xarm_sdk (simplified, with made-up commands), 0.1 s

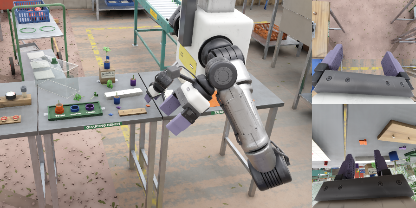R 118 -419 63, 26 -46 -85, 87 49 0, 47. L 301 482 527, 70 -1 -71, -9 -99 -7, 94. Camera 547 1211 1020, -23 -83 -51, -97 24 5
right.set_servo_cartesian([117.7, -419.1, 63.3, -179.9, 32.1, 119.1])
right.set_gripper_position(425)
left.set_servo_cartesian([300.7, 481.6, 527.4, -174.2, -44.2, -9.3])
left.set_gripper_position(850)

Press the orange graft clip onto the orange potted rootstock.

right.set_servo_cartesian([121.0, -425.3, 49.3, -179.9, 32.1, 118.6])
right.set_gripper_position(298)
left.set_servo_cartesian([300.8, 481.7, 527.5, -174.2, -44.2, -9.4])
